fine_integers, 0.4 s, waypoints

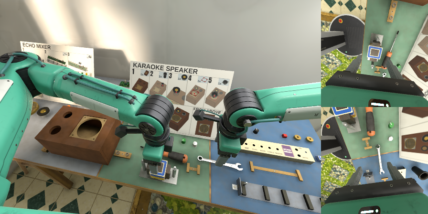R 379 -178 133, 0 -1 -100, 99 -14 0, 76. L 341 21 135, 0 0 -100, 99 -14 0, 76. Base. Camera 119 -11 606, 69 6 -73, 8 -100 -1
37946,-17792,13320,23686,20524,-37,7601,34101,2129,13529,23697,20591,-27,7647,0,0,0

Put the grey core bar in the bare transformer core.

37923,-17742,13343,23685,20524,-37,7601,34076,2171,13520,23697,20588,-28,7647,295,-2304,738
